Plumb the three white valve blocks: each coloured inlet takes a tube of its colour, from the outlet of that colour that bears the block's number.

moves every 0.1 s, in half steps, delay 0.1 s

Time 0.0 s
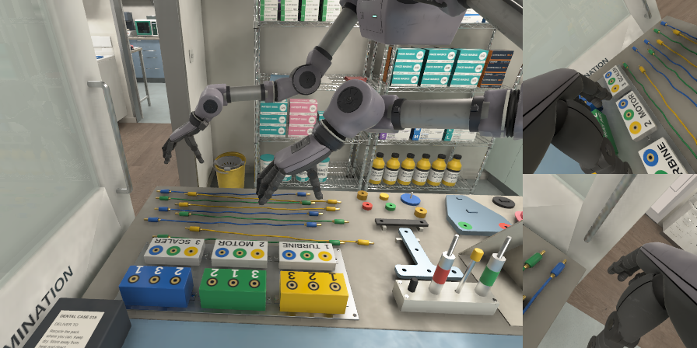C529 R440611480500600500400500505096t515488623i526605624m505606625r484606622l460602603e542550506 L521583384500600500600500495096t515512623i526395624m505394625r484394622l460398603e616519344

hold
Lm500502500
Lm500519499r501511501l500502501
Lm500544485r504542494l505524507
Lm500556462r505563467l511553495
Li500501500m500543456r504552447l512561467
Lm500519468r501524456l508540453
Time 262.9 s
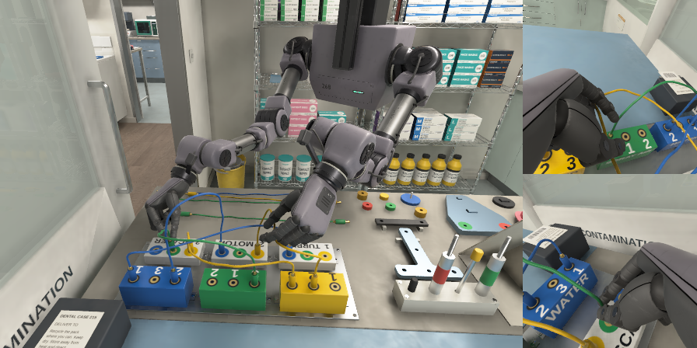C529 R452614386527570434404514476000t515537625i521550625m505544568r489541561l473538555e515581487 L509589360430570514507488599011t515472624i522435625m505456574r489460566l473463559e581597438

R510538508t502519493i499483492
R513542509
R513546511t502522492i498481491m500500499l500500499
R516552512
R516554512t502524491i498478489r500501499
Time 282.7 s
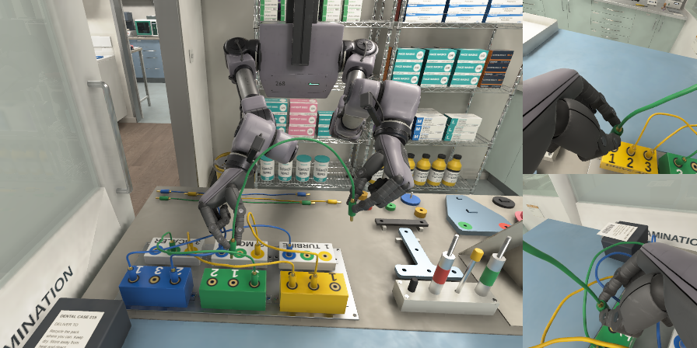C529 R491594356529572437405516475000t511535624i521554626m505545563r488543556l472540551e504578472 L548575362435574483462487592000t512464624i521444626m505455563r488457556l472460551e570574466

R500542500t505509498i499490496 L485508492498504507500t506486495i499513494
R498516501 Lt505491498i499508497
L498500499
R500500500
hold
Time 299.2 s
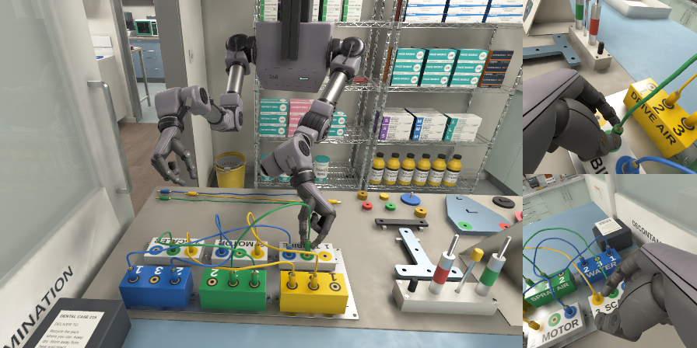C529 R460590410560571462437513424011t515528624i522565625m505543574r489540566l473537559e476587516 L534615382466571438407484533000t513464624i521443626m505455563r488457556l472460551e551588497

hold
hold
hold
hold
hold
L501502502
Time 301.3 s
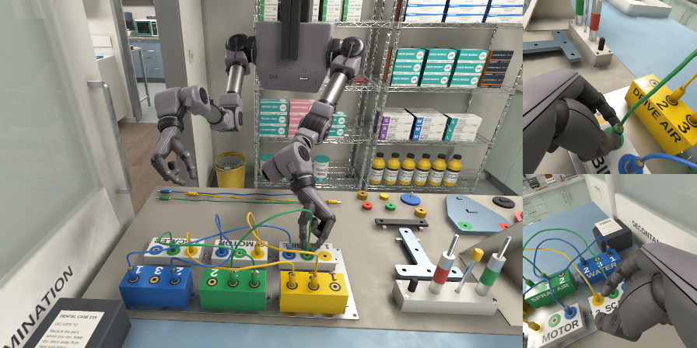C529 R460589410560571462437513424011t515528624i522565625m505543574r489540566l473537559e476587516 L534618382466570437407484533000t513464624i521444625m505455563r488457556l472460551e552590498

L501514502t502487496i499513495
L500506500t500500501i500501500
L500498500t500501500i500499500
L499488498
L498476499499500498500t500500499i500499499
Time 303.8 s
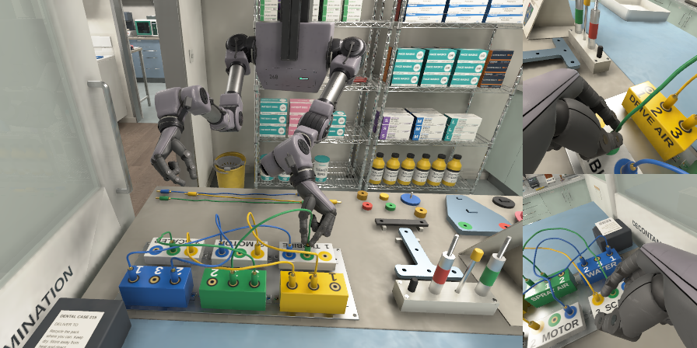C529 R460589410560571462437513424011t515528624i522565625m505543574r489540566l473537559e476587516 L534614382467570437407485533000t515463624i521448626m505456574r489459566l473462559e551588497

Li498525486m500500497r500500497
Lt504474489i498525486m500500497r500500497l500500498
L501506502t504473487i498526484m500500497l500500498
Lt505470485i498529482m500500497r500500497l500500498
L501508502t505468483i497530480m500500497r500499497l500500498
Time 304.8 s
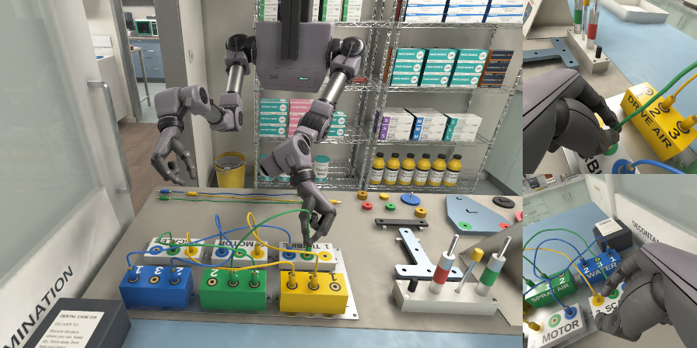C529 R460589409560571462437513424011t515528624i522565625m505543574r489540566l473537559e476587516 L534614381467569436407486533000t513458623i521452624m505456564r488458557l473461552e551589497

L503538512i498529481r500499499l500499499
L504544514l500499499
L504550514
R502504506500500500500 L502554516
L503560518
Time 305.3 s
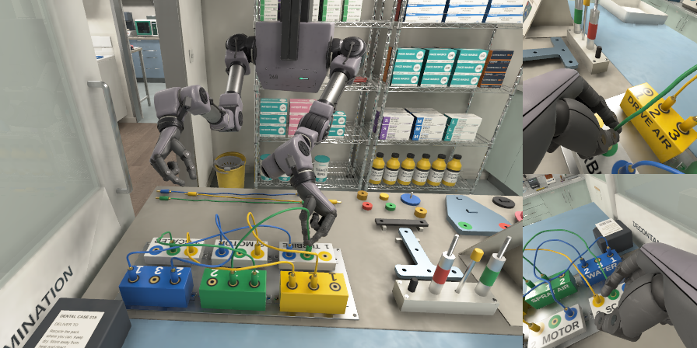C529 R460589409560570462437513424011t515528624i522565625m505543574r489540566l473537559e476587516 L534614381466568435407486534000t513459623i520453624m505455563r488457556l472460551e551590498

L504554515
hold
L507552517
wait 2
L506542515t506471487i498523486
L506532513t506475489i498520488
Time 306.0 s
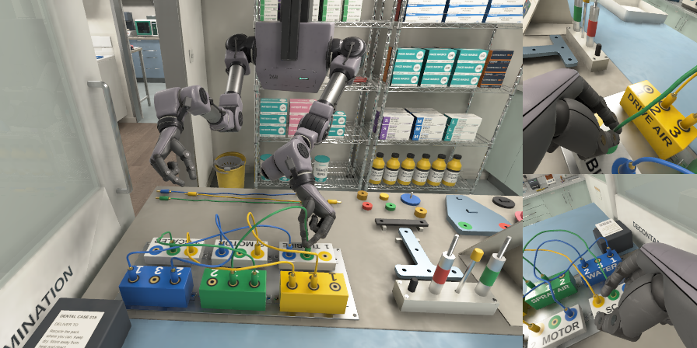C529 R460589409560570462437512424011t515528624i522565625m505543574r489540566l473537559e476587516 L533615381466568435407486534000t512461623i520453623m505455563r488457556l472460551e551590499

L505524509t506477490i499518490
L504514505t506479492i499516492
L503504503t505480492i499515492
L502498501t505481493i499514493
L502496501
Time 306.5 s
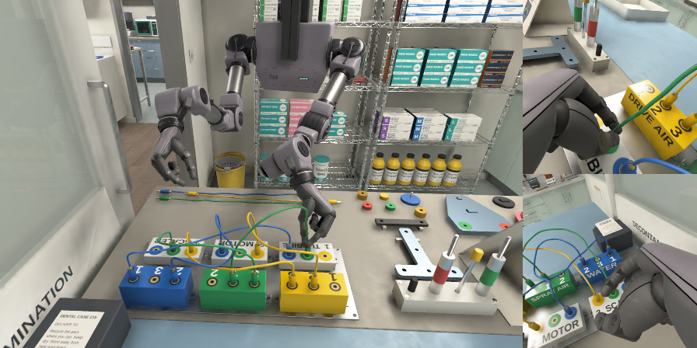C529 R460589410560570462437513424011t515528624i522565625m505543574r489540566l473537559e476587516 L533615381466570437407485533000t511461624i520453624m505455563r488457556l472460551e551588497

Lt506482493i499513493
R500500500
Lt506482494
R498500501 Lt505483494i499513494
R492498502501500504500 L502500499t505489496i500506497m500501502r500501502l500501502
R484494502504500507500 L502502499t504501499i501493500m500500506r500503506l500501504
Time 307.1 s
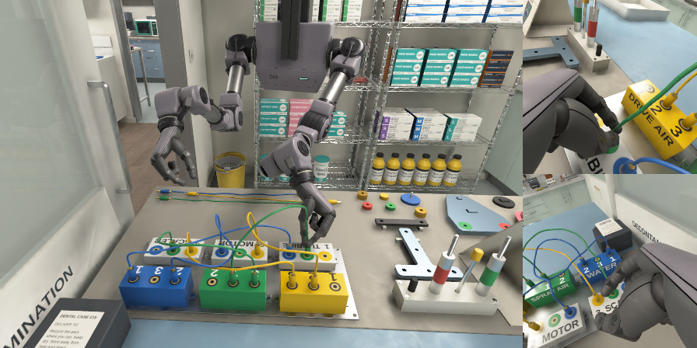C529 R459589410560571462437513424011t515528624i522565625m505543574r489540566l473537559e476587516 L533615382467571437407485533000t511461624i520452624m505455563r488457556l472460551e551588497

R474490503508500512500 Lt504509501i502484502m500501510r500501507l501502508
R464486504509500518500 Lt503511501i501483502m500501509r500500507
R461484502510500520500 L503498503t501510501i501486501m500500505r500501506
R461484502510500520500 L504494505t500504500i500495500m500500502l500500502
R461482502510500520500 L505486509i500500499r500501502
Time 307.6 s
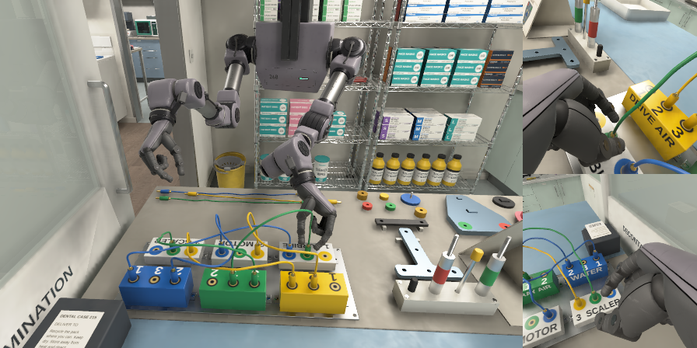C529 R451586411550580467435509424011t515528624i522565625m505543574r489540566l473537559e473583513 L534614382467571437407486533012t515472624i522434625m505456574r489460565l473462559e551588497

R461484502512500520500 L508480514502500499500i500502500
R459484503512500522500 L515466525511500493500
R459484503510500522500 L522452534519500486500
R461484502510500520500 L525432537530500479500
R463484502510500520500 L526424536537500475500
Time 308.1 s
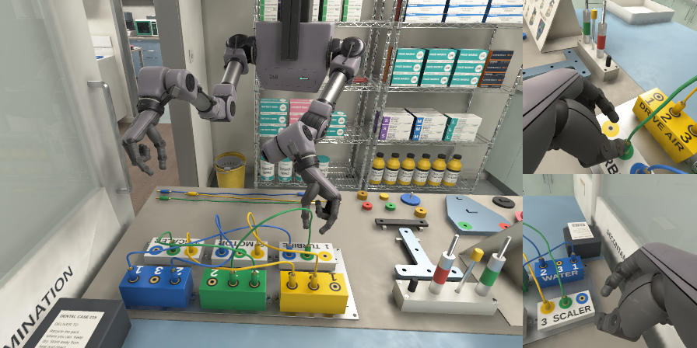C529 R440583411534591475434504425011t515528624i522565625m505543574r489540566l473537559e470575509 L538606388471578444406488532011t515472624i522436625m505456574r489460566l473462559e550589499

R461482502510500520500 L529414531538506473500
R461484502510500520500 L531416523538512471500
R461486502510502520500 L535422507534520472500
R461486502512500520500 L535428491530528473500
R463484502510500520500 L534438478525532477500
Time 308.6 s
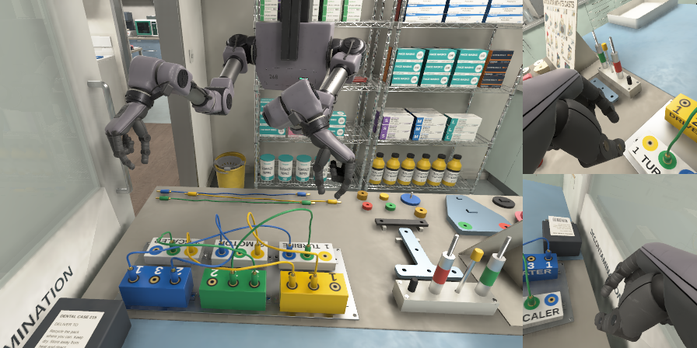C529 R430579412517597483434499425011t515528624i522565625m505543574r489540566l473537559e467568506 L546587395488596473408499539011t515472624i522436625m505456574r489460566l473462559e548577490

R466486503509500518500 L531446475519534478500
R474490503508500514500 L524462481514526484500
R482494503505500509500 L515476488509518489500
R492498500 L507488494
hold
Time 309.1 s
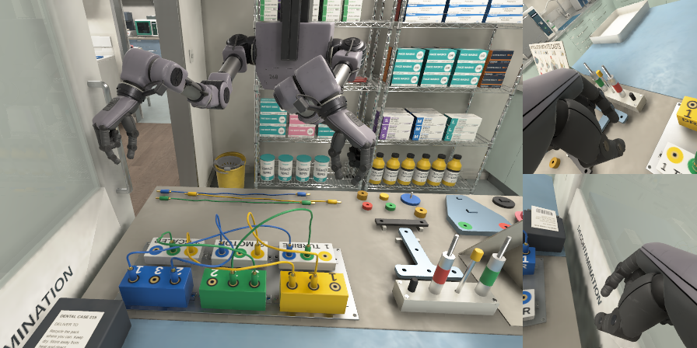C529 R422576413505599489434495425011t515528624i522565625m505543574r489540566l473537559e466562505 L553576391498599489420505559011t515472624i522436625m505456574r489460566l473462559e552566482

hold
hold
B497499501
B487497503
B472494506
B458491509
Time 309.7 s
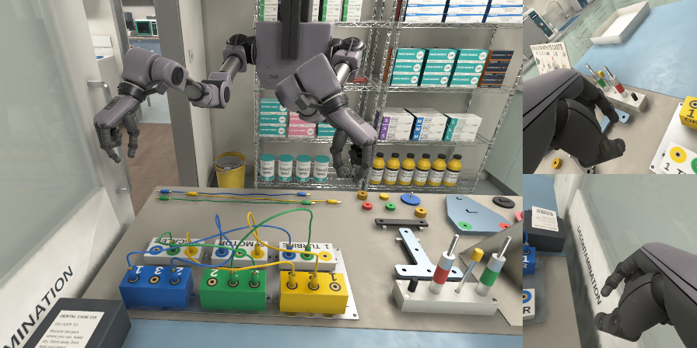C529 R423575415505599489435495424011t515528624i522565625m505543574r489540566l473537559e466562506 L554576393498599488419505559011t515472624i522436625m505456574r489460566l473462559e553566484

B446488512
B441486513
B438485514
B441486514
B448488512
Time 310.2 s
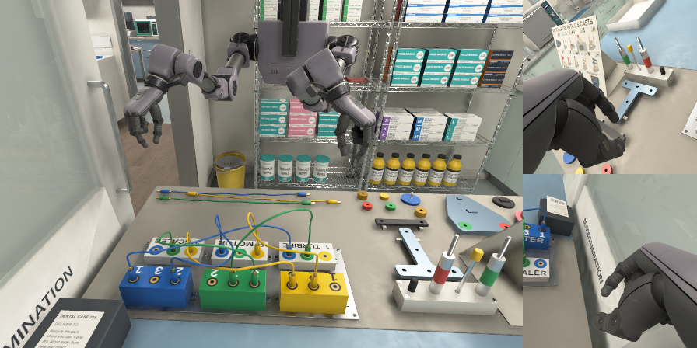C529 R432576440505599490438495422011t515528624i522565625m505543574r489540566l473537559e470562530 L563576424498599488417505555011t515472624i522436625m505456574r489460566l473462559e558566511

B459491509
B473494506
B487497503
hold
hold
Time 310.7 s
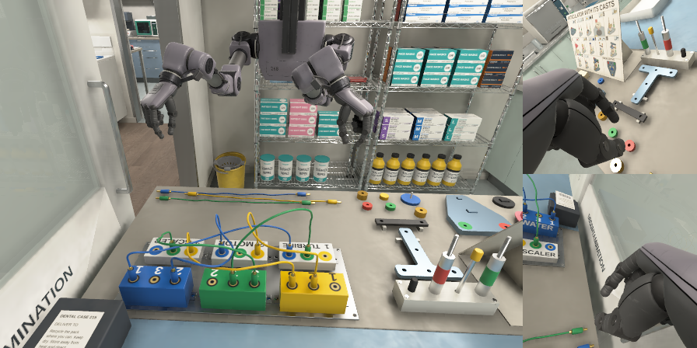C529 R437576453506599490440495420011t515528624i522565625m505543574r489540566l473537559e473562548 L568576441499599488416505553011t515472624i522436625m505456574r489460566l473462559e561566531

hold
hold
hold
hold
R506518500502496506500 L497518503502510493500
R515538502504492514500 L491538505505520486500
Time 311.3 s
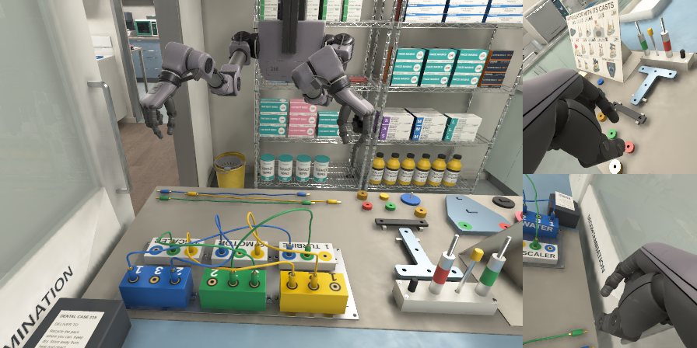C529 R436576453506599490440495420011t515528624i522565625m505543574r489540566l473537559e473562547 L568576440499599488416505553011t515472624i522436625m505456574r489460566l473462559e561566531

R527566507506488521500 L486566510507534479500
R531582508507484527500 L485580512510542475500
R537594506506482529500 L483592513511548470500
R535590507506482531500 L481590514509548471500
R537592506506482531500 L481592514511548470500
